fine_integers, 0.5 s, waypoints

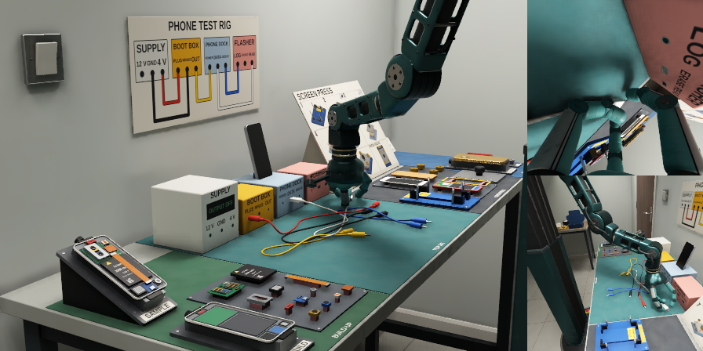R 463 -260 9, 25 -61 -75, 29 -69 66, 24, tips 0 7 126, 24 14 152, -24 14 153. Base. Camera -381 1265 454, 57 -79 -22, -81 -59 -1
46325,-25981,893,23808,4781,1779,2441,0,674,12597,2375,1371,15247,-2369,1368,15278,0,0,0

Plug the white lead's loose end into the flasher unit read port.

46270,-26118,783,23760,4790,1786,2711,0,1057,13518,2377,1372,15313,-2387,1391,15249,16,0,-3
